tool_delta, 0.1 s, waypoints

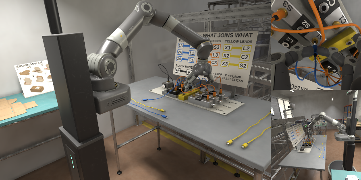R 388 430 1205, 1 98 21, -99 -1 13, 5, tips 0 -16 159, 30 95 176, 0 12 162, -30 95 176. Base. Camera 521, -3 32 95, 100 8 0

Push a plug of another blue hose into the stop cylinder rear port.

R502499504496496501495t500521486i500500500m500468475r500500500 B500500500
